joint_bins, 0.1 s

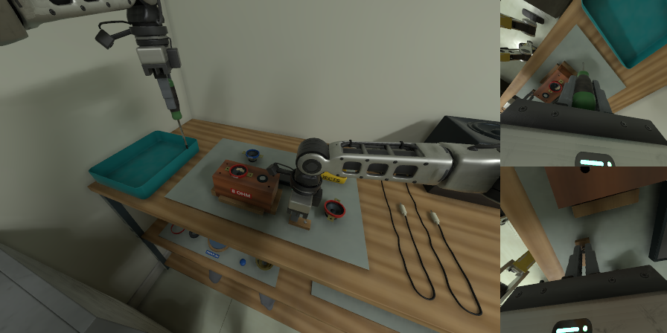R joints 84 38 -97 110 81 -82 4, 401 -125 882, 1 -1 -100, 93 -36 1, 8. L joints 120 21 -114 50 -61 98 128, 567 210 1143, 1 -1 -100, 97 23 1, 29. Torso joints 411. Base. Head 0 40. Camera 125 1 1294, 77 1 -64, 1 -100 0

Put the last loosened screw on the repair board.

127 128 127 127 126 129 128 0 128 128 128 128 128 128 128 0 128 128 128 128 128 128
